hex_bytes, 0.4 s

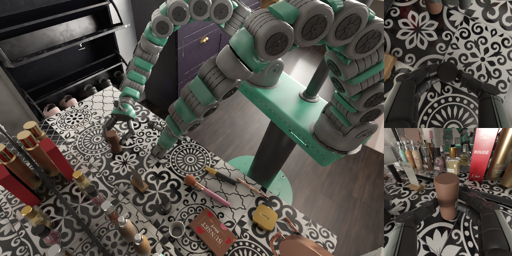R -261 622 501, -13 31 -94, -99 0 14, 31, tips 0 -24 145, 12 24 147, -12 23 147. L -101 645 480, -41 90 14, 31 0 95, 29, tips 0 23 145, 12 -24 147, -12 -22 146. Camera 676, 3 73 68, 100 -4 0

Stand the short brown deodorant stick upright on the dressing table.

7B280481C800800800E0A8008008008008008008008008007D97F7852800800800E4F800800800800800800800800800
